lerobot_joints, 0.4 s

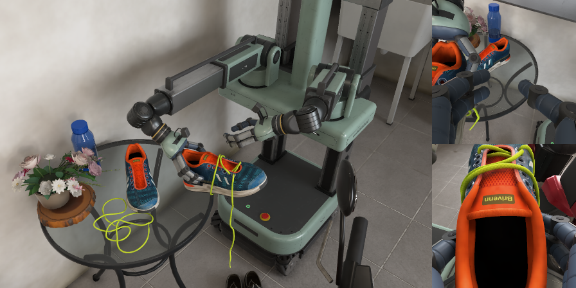R joints -5 97 255 54 -105 -3, 654 80 902, -26 76 -59, 94 33 1, 73, tips 0 -48 145, 12 43 146, -12 42 146. L joints 17 105 22 63 -95 14, 528 89 967, 28 -84 -47, -95 -31 0, 33, tips 0 26 145, 12 -24 147, -12 -25 147. Torso joints 460. Camera 1319 698 1758, -58 -50 -64, -65 76 1
{"right_j1.pos": -5.5, "right_j2.pos": 96.5, "right_j3.pos": 254.6, "right_j4.pos": 54.2, "right_j5.pos": -104.7, "right_j6.pos": -3.5, "right_grip.pos": 58, "right_thumb_x.pos": 0.0, "right_thumb_y.pos": -48.0, "right_thumb_z.pos": 145.5, "right_index_x.pos": 11.5, "right_index_y.pos": 43.0, "right_index_z.pos": 146.5, "right_middle_x.pos": -11.5, "right_middle_y.pos": 42.0, "right_middle_z.pos": 146.4, "left_j1.pos": 16.8, "left_j2.pos": 104.6, "left_j3.pos": 22.3, "left_j4.pos": 62.7, "left_j5.pos": -95.5, "left_j6.pos": 13.7, "left_grip.pos": 26, "left_thumb_x.pos": 0.0, "left_thumb_y.pos": 25.9, "left_thumb_z.pos": 145.4, "left_index_x.pos": 11.5, "left_index_y.pos": -24.3, "left_index_z.pos": 146.6, "left_middle_x.pos": -11.5, "left_middle_y.pos": -24.8, "left_middle_z.pos": 146.6, "t1.pos": 460.4}

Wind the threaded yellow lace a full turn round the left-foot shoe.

{"right_j1.pos": -5.4, "right_j2.pos": 96.5, "right_j3.pos": 254.7, "right_j4.pos": 54.4, "right_j5.pos": -104.8, "right_j6.pos": -3.5, "right_grip.pos": 46, "right_thumb_x.pos": 0.0, "right_thumb_y.pos": -21.6, "right_thumb_z.pos": 141.8, "right_index_x.pos": 11.5, "right_index_y.pos": 20.9, "right_index_z.pos": 141.9, "right_middle_x.pos": -11.5, "right_middle_y.pos": 20.2, "right_middle_z.pos": 143.5, "left_j1.pos": 16.9, "left_j2.pos": 104.6, "left_j3.pos": 22.2, "left_j4.pos": 62.7, "left_j5.pos": -95.5, "left_j6.pos": 13.7, "left_grip.pos": 24, "left_thumb_x.pos": 0.0, "left_thumb_y.pos": 24.4, "left_thumb_z.pos": 145.0, "left_index_x.pos": 11.5, "left_index_y.pos": -23.0, "left_index_z.pos": 146.2, "left_middle_x.pos": -11.5, "left_middle_y.pos": -23.0, "left_middle_z.pos": 146.3, "t1.pos": 460.5}
